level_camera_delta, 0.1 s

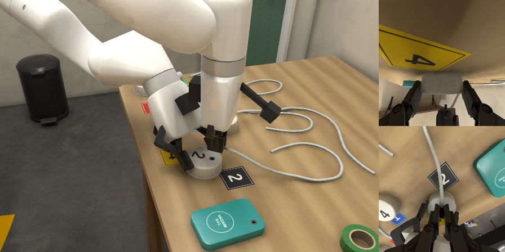R 62 418 568, 0 100 0, -35 0 -94, 10. L 30 470 586, 49 71 -51, 72 0 70, 73. Camera 503, 1 57 82, 100 -2 0

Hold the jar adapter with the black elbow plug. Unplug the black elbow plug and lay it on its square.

R500501500500500500490 L499504500500500500488
